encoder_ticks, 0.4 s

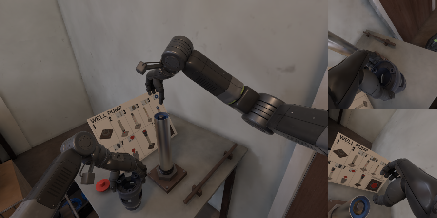R joints 69 21 -42 90 30 -93 38, 614 -131 381, 16 0 -99, 99 2 16, 56, tips 15 11 124, 21 83 126, 4 82 125, -13 82 122, -27 85 109. L joints 57 23 -55 75 87 -80 -62, 490 61 156, 0 0 -100, 18 98 0, 83, tips 15 3 124, 21 -94 125, 3 -95 125, -12 -92 121, -27 -89 109. Torso joints 323. Base. Camera 76 119 665, 77 -40 -50, -50 -86 -7
2836,2288,1574,3077,2391,988,2478,56,15,11,124,21,83,126,4,82,125,-13,82,122,-27,85,109,2697,2314,1420,2899,3036,1138,1346,83,15,3,124,21,-94,125,3,-95,125,-12,-92,121,-27,-89,109,323,0,0,2048

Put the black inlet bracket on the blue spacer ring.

2839,2285,1571,3069,2379,995,2483,56,15,11,124,21,83,126,4,82,125,-13,82,122,-28,85,109,2703,2315,1423,2906,3040,1130,1355,65,17,-49,116,20,-68,124,5,-81,124,-12,-86,121,-27,-91,108,323,0,0,2048
